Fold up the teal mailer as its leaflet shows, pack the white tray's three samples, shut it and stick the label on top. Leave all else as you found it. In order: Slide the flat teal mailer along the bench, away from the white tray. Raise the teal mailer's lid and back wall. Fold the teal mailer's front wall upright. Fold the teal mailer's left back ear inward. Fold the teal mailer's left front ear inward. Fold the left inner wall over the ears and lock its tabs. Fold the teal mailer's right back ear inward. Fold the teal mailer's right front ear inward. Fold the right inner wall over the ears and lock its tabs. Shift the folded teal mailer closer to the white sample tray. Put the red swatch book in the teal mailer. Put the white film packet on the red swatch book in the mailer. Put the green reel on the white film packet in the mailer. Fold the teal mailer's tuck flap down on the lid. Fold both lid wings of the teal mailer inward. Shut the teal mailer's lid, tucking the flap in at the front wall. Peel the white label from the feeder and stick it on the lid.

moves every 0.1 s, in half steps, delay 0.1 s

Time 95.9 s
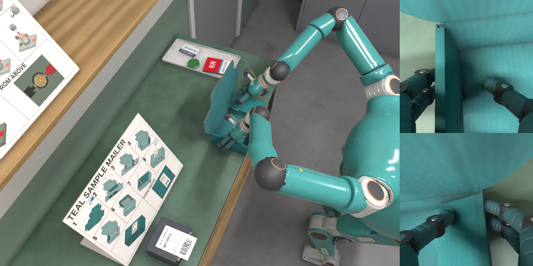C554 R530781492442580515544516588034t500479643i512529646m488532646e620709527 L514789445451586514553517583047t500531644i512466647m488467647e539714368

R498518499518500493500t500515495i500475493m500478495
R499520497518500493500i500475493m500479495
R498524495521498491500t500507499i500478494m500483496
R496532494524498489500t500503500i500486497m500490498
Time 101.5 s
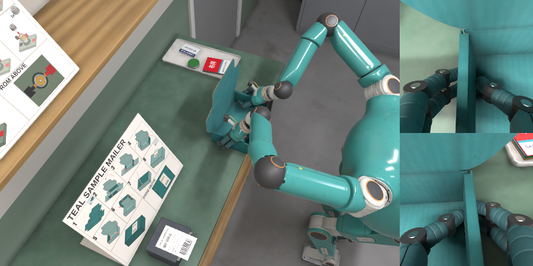C554 R533789497438569538545491589007t500490644i512514647m488515646e613713524 L511789444446583510545519587011t500519646i512490647m488491647e540713369

R500490500t500503499 L501488498t500491496i500507497m500506497
R503474499e510478496 L503470497500498500500t500481491i500514493m500513493
R512466492e514476497 L515466491t500474486i500520490m500519490
R524472484500498500500e517480501 L529474482500498500500t500475487m500517491
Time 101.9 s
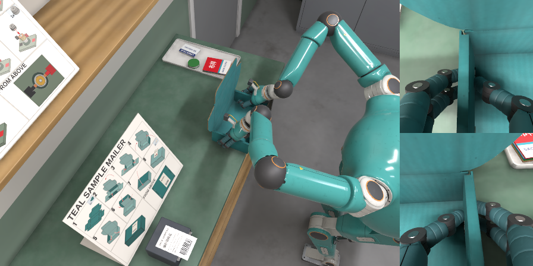C554 R534786497438569538545492589007t500490644i512514647m488514646e615709524 L512785443445583509544519588004t500516644i512493646m488495645e541711367

R533482479e514494508 L539484475
R538486477500496500500e513506514 L541488474500496500500
R538490477e511504511 L543490475i500519490
R538492477501496498500 L544492473498496499500
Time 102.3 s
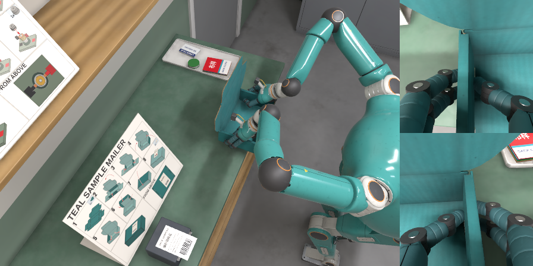C554 R540782493437569536543492590007t500490644i512514647m488514646e618709526 L519782439445583509542519589004t500515644i512493646m488496645e542708364

R527492483 L530492480
L513498490
hold
R500502500500500500500 L500502500
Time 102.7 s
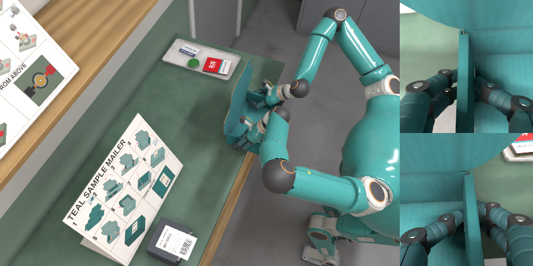C554 R545781489437569535541491591007t500490645i512514647m488514646e619708526 L525780435445583507541519589004t500515644i512493646m488496645e543707362

Rt500504499
Rt500503499 L500500500
hold
L500500500
R502500501 L503498499
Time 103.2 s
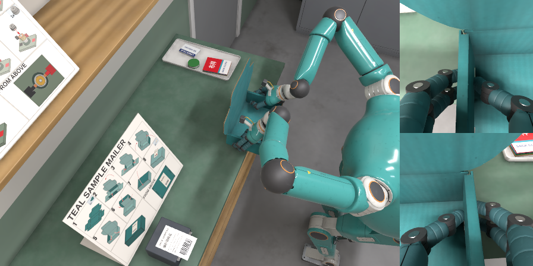C554 R546781489437569535541491591007t500490645i512514647m488514646e619708526 L525780435445583507541519589004t500515644i512493646m488496645e543707362

hold
L502498501
hold
hold
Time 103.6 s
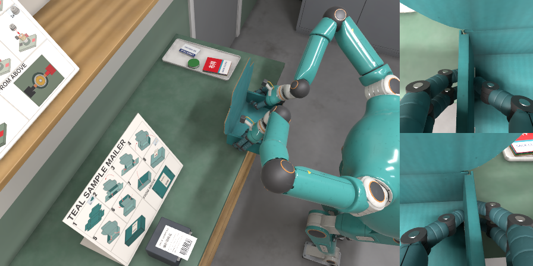C554 R546781489437569535541491591007t500490645i512514647m488514646e619708526 L526780435445583507541519589004t500515644i512493646m488496645e543706362

hold
B501497502
B504493506
B506488511
B508484515
